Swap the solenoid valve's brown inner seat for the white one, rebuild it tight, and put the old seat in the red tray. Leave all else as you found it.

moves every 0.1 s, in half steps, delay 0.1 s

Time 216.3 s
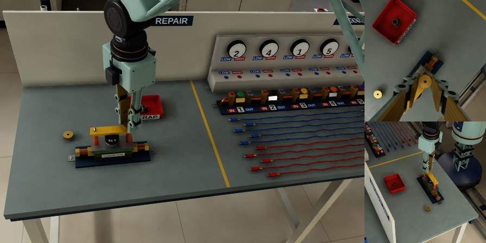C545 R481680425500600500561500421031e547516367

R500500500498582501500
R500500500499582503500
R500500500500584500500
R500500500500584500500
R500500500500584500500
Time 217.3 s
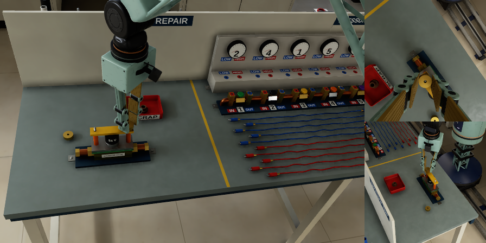C545 R481680425500600500447500415031e547516367

R500500500500466500510
R500500500500432500500
R500500500500416500500
R500500500500416500500
R500500500500416500500
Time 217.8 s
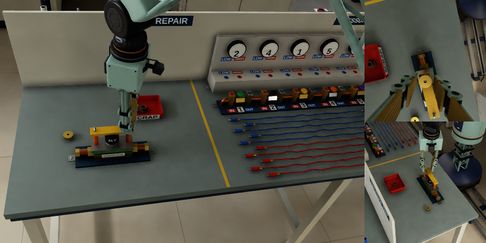C545 R481680425500600500491500400041e547516367

R500500500500416500500
R500500500500416500500
R500500500500416500500
R500500500500418500500
R500500500500418500500
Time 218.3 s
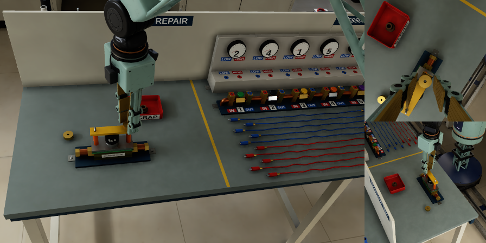C545 R481680425500600500563500422041e547516367

R500500500500416500500
R500500500500416500500
R500500500500416500500
R500500500500418500500
R500500500500416500500
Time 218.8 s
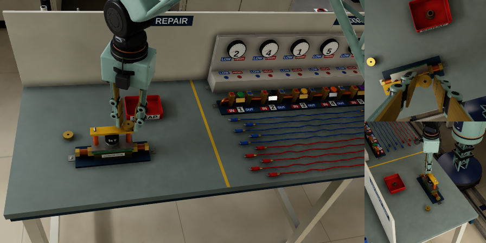C545 R481680425500600500599500488041e547516367

R500500500500416500500
R500500500500416500500
R500500500500418500500
R500500500500416500500
R500500500500418500500
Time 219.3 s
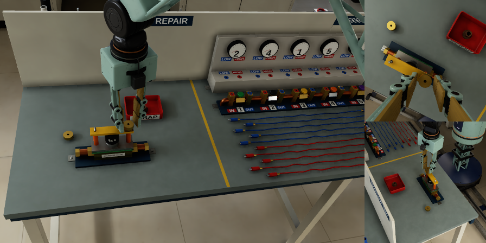C545 R481680425500600500580500560041e547516367

R500500500500418500500
R500500500500416500500
R500500500500416500500
R500500500500416500500
R500500500500416500500
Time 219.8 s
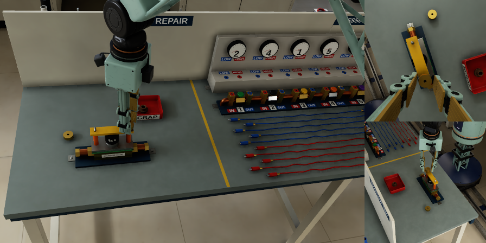C545 R481680425500600500516500599041e547516367

R500500500500418500500
R500500500500418500500
R500500500500416500500
R500500500500416500500
R500500500500418500500
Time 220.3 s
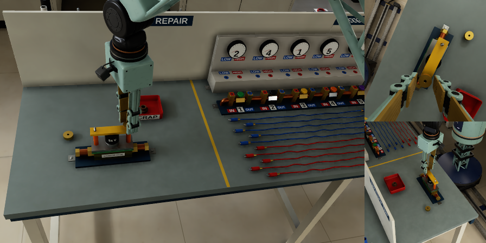C545 R481680425500600500443500582041e547516367

R500500500500416500500
R500500500500416500500
R500500500500416500500
R500500500500418500500
R500500500500418500500
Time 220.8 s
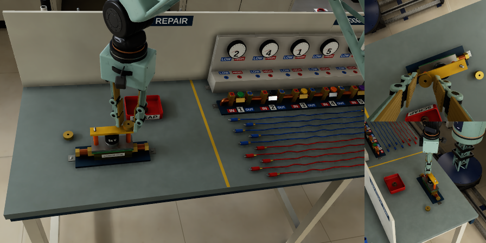C545 R481680425500600500402500520041e546516367

R500500500500428500460
R500500500500484500500
R500500500500546500500
R500500500500580500500
R500500500500586500500
